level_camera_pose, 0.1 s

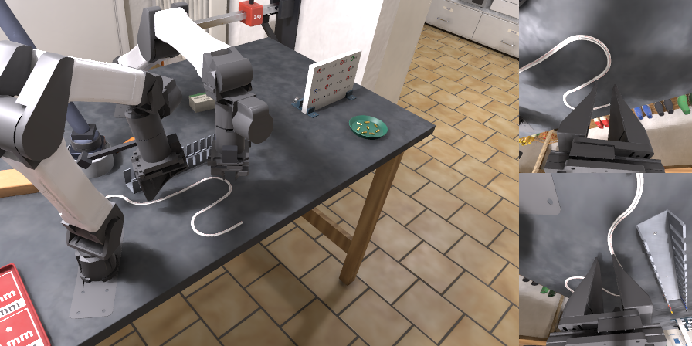R -184 610 630, 19 98 4, -37 4 93, 21. L -17 598 690, 3 99 -16, 100 -3 4, 22. Camera 1450, 5 65 76, 100 -8 0
R454653408519598504463504593021 L496650422503599484600497504022

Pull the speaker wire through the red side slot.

R454657407515599502460504592021 L496654424503599489600498502022
